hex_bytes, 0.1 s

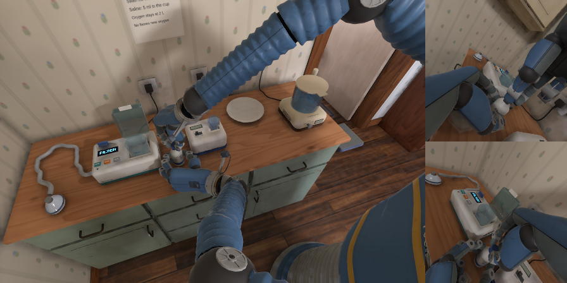R -182 663 538, 1 100 1, -77 0 63, 14, tips 30 56 197, 43 98 200, 11 92 197, -19 69 90. L -183 735 523, -35 36 86, 93 1 38, 41, tips 27 -40 198, 41 -107 200, 11 -106 199, -19 -69 90. Camera 1590, -3 77 63, 100 4 0

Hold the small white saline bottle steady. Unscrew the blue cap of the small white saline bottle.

7F97FD8098058056D8FF78008008008008008008008008008008008008008018017FF800800D51800800800800800800800800800800800800
